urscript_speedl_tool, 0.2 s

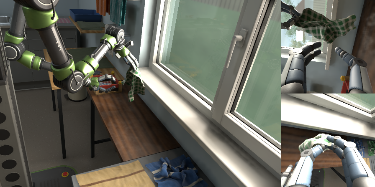R 15 482 1194, 67 74 3, 47 -39 -79, 0, tips 0 -2 144, 12 5 146, -12 3 148. L -110 627 1243, 98 -6 18, 6 100 0, 36, tips 0 27 145, 12 -26 146, -12 -26 147. Base. Camera 822, 5 48 88, 99 -10 0

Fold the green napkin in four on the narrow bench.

speedl(in_tool([0.049, -0.034, -0.044, -0.19, -0.11, 0.26]), a=5) # right
rq_move(255) # right
set_thumb([0.000, 0.000, 0.000]) # right
set_index([0.000, 0.000, 0.000]) # right
set_middle([0.000, 0.000, 0.000]) # right
speedl(in_tool([-0.025, -0.048, 0.025, 0.29, -0.41, -0.12]), a=5) # left
rq_move(182) # left
set_thumb([0.000, 0.000, 0.000]) # left
set_index([0.000, 0.000, 0.000]) # left
set_middle([0.000, 0.000, 0.000]) # left
set_base([0.000, 0.000, 0.00])
